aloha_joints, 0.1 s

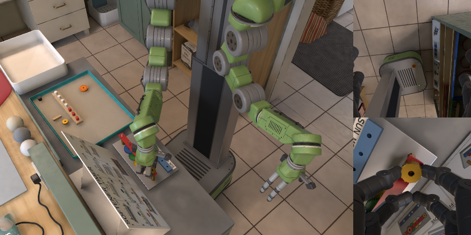R joints -38 37 14 59 126 140 137, 516 147 88, 0 0 -100, 89 45 0, 19, tips 18 -18 146, 18 17 146, -18 7 143, -18 -7 143. L joints 65 -23 85 53 116 152 -146, 245 556 125, 0 0 -100, 96 -29 0, 126, tips 18 74 147, 18 -74 147, -18 -74 147, -18 74 147. Torso joints 781. Base. Camera 905 618 1135, -48 -42 -77, -68 73 2
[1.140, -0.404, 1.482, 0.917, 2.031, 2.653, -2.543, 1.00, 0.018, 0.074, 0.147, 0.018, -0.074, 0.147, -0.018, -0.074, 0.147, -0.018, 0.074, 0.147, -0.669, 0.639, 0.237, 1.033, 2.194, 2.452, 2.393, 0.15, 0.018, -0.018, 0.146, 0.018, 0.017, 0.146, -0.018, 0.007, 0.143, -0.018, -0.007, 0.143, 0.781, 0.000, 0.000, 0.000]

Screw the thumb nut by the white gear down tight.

[1.139, -0.403, 1.481, 0.917, 2.031, 2.653, -2.542, 1.00, 0.018, 0.074, 0.147, 0.018, -0.074, 0.147, -0.018, -0.074, 0.147, -0.018, 0.074, 0.147, -0.669, 0.636, 0.229, 1.049, 2.184, 2.465, 2.499, 0.04, 0.018, -0.009, 0.144, 0.018, 0.005, 0.142, -0.018, 0.004, 0.142, -0.018, -0.004, 0.142, 0.781, 0.000, 0.000, 0.000]
